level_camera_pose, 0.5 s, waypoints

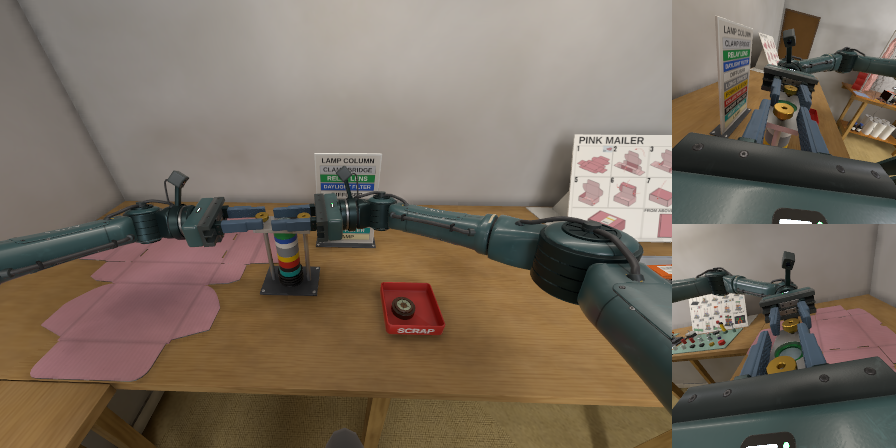R -113 268 415, -99 0 -11, -11 0 99, 36. L -156 268 420, 99 1 12, 12 0 -99, 36. Base. Camera 449, 0 56 83, 100 0 0
R472567354401500489489500599036 L461567355599501512512500401036 B500500500

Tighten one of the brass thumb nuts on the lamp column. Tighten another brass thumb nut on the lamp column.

R479566352401501489489500599029 L468566354599501512512500401029
